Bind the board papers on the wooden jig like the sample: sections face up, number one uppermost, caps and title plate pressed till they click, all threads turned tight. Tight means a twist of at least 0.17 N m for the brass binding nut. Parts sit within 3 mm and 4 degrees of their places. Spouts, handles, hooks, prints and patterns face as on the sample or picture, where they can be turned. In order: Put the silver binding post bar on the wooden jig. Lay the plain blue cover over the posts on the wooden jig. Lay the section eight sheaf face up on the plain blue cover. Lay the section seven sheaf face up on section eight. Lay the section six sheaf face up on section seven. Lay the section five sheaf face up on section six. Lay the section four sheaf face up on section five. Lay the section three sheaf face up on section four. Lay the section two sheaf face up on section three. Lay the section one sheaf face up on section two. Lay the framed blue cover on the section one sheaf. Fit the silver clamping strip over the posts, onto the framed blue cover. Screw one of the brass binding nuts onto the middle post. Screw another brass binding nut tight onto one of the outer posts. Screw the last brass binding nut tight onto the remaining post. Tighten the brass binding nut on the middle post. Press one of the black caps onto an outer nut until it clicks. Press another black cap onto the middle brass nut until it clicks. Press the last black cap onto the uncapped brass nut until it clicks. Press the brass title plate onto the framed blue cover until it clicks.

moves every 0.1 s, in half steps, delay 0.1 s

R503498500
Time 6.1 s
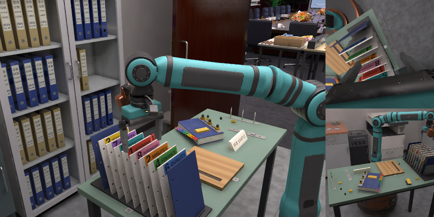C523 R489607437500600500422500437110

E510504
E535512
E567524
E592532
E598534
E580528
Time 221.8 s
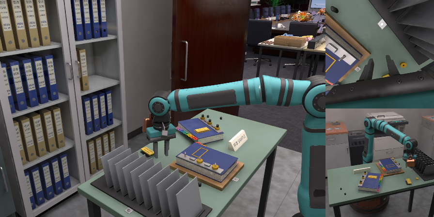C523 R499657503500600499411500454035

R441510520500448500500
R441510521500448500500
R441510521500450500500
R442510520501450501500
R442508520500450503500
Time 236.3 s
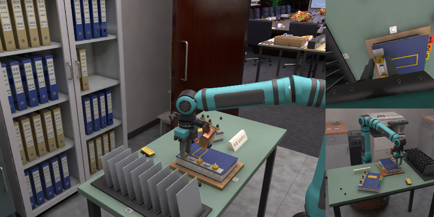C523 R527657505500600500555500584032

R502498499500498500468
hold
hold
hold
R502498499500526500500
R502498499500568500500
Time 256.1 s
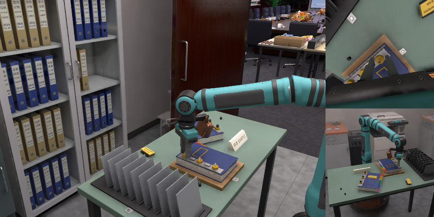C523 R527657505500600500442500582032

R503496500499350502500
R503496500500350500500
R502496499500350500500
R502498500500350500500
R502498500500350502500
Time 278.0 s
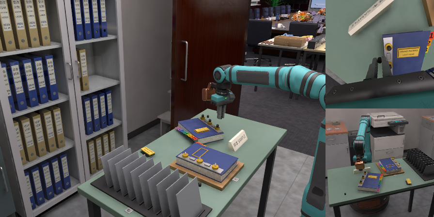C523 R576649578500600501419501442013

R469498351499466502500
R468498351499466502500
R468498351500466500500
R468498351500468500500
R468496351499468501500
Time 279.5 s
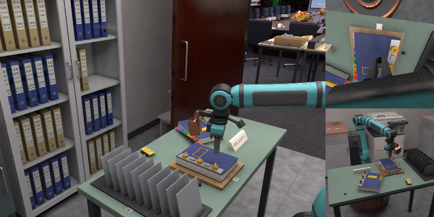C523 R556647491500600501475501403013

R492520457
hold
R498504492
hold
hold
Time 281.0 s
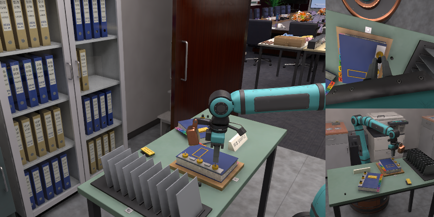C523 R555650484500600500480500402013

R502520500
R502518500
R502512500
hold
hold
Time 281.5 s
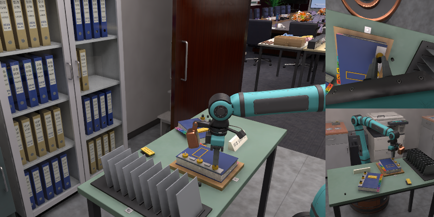C523 R555653484500600500480500402013

hold
hold
R502504500
R502510500
R502516500
R502516500
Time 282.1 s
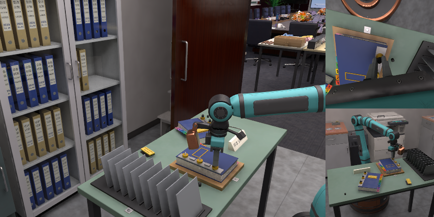C523 R555654484500600500480500402013

hold
hold
R502514500
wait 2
R502506500
R502500500
R502498500
R502498500500500500510
R502498500500500500509
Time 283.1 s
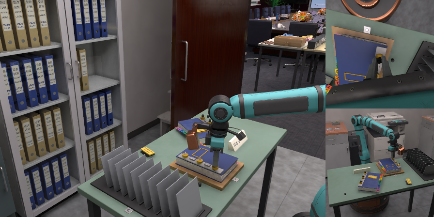C523 R555654484500600500480500402013

hold
hold
R502494500500500500504
R502472502
R502452512
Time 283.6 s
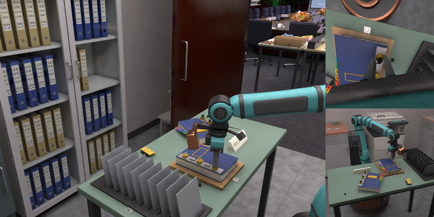C523 R555654484500600500480500402026

R506448550
R510460592500498500500
R514476628
R515486644500498500500
R515492650500498500500
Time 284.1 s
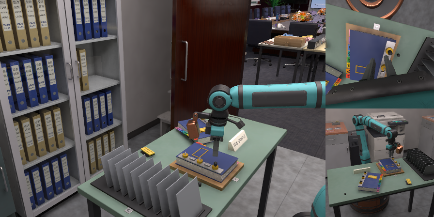C523 R556647498500600499481500402026

R517496651
R517498652502496500500
R516500652
R518502651
R517502653
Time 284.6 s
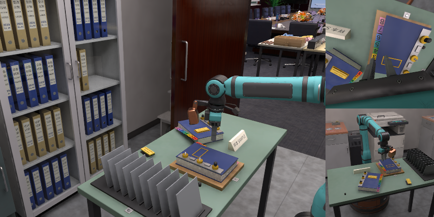C523 R559646527500600499483499402026

R517502653502498500500
R517502653
R516502651502496500500
R516502652
R515502652
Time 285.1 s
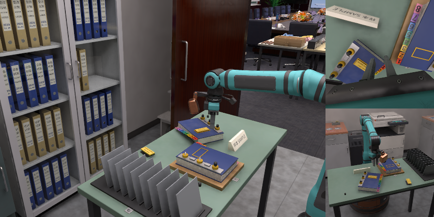C523 R562647557500600499484499401026

R516502651502498500500
R516502653
R516502651502498500500
R515502651502498500500
R517502651
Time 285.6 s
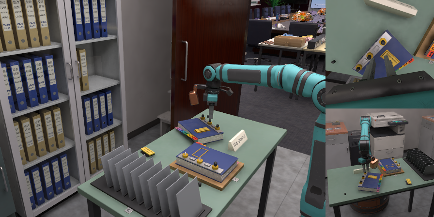C523 R564648587500600499485499401026

R516506651502498500500
R516514649502498500500
R515528645502496500500
R514542641
R514556635
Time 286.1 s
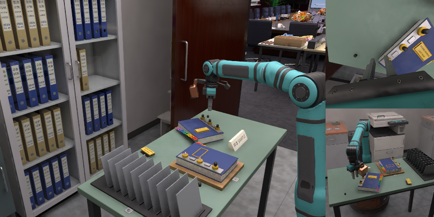C523 R567650617500600499487499401026

R512564625502498500500
R511560603
R508546578
R506526546
hold
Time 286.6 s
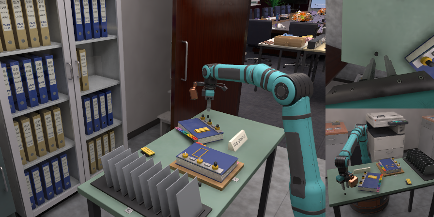C523 R569662639500600500488499401026

hold
hold
R500498498
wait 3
R500496496
hold
hold
R499518492
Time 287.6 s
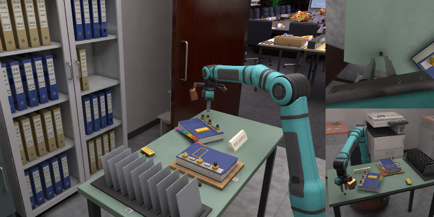C523 R570663641500600500488500401026

R499540490
R499554488
R499554492
R499536494
hold
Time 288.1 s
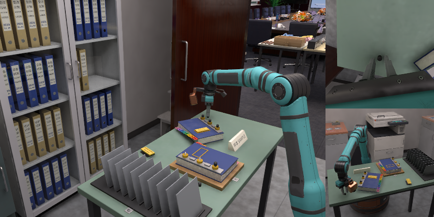C523 R569672640500600500488500401026

hold
R502498498500500500474
hold
hold
hold
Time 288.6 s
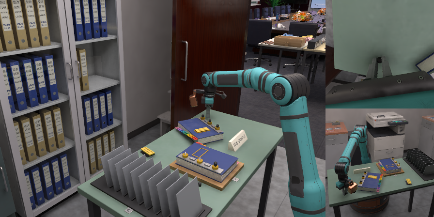C523 R570673640500600500488500401013

R500494498
R499472494
R497448488
R491422461
R485412429
R482410399
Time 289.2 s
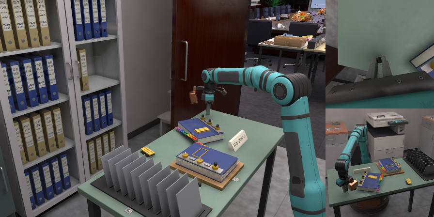C523 R569664636500600500488500401013

R478416382
R477430372
R474446366
R473462360
R473474356
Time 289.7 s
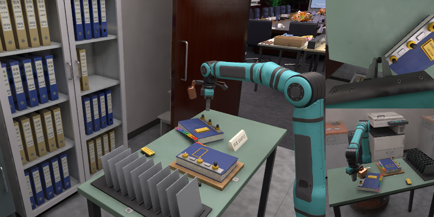C523 R564650611500600500488500401013

R472484354
R472488354
R472490354
R472490354
R472492354
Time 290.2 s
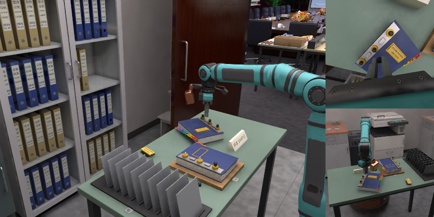C523 R558648582500600500488500401013

R475492356
R473492356
R473490356
R472490354
R474490354
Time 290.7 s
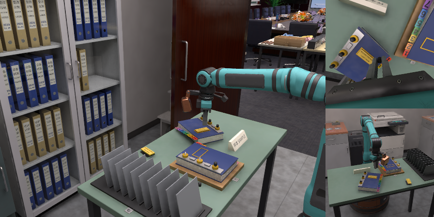C523 R552647554500600501488501401013

R474492354498498500500
R474492354
R473492354
R471492356
R471494354
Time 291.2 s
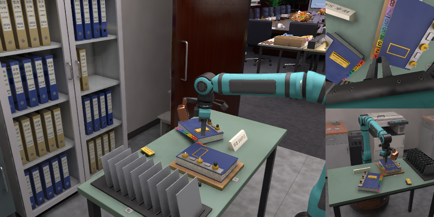C523 R547646525500600500489501401013

R472496356
R474498356
R475504366
R480516394
R486526427
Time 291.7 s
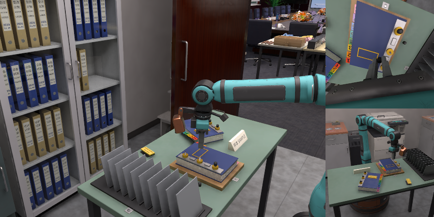C523 R542646499500600501489501401013

R494524460
hold
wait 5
R502498502
hold
hold
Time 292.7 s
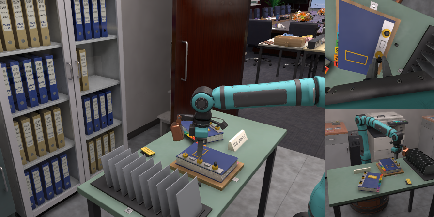C523 R540650494500600500489500401013

hold
R504506500
R504514502
R504518502
R504518502
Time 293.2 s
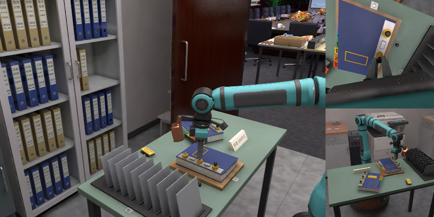C523 R541652494500600500489500401013

R502512500
hold
hold
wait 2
R502504500
R502510500
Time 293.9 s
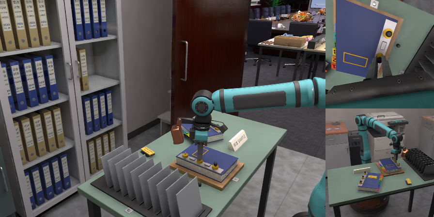C523 R541653494500600500489500401013

R502514500
R502516500
hold
hold
hold
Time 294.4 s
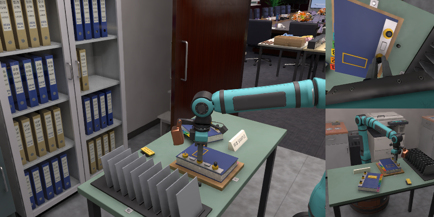C523 R541654494500600500489499401013

R502506500
R502500500
R502498500
R502498500502500500510
R502498500502500500509
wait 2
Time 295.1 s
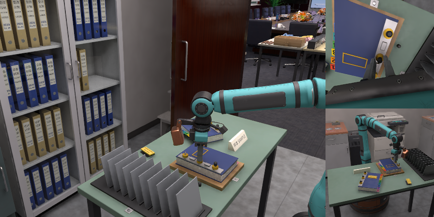C523 R541655494500600500489500401022

R502494500500500500504
R502472498
R504450496498496502500
R502444484498482504500
R503456472497468508500
R502478460497456510500
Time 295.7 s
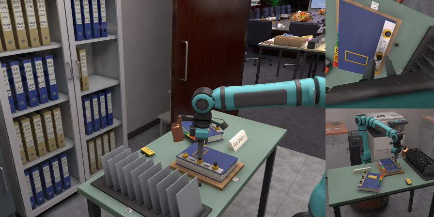C523 R541648493499600500493500400026

R504494454494452510500
R503504452494450512500
R503508452495450512500
R504512456494450511500
R503520464495450511500
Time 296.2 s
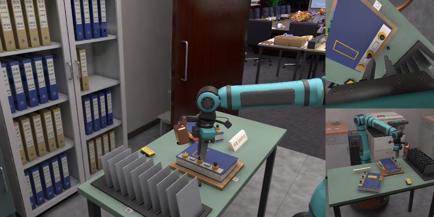C523 R541648484493600495526497404026

R503530472494450511500
R501538481495450513500
R501542485494450513500
R502544489495450513500
R501542488495450511500
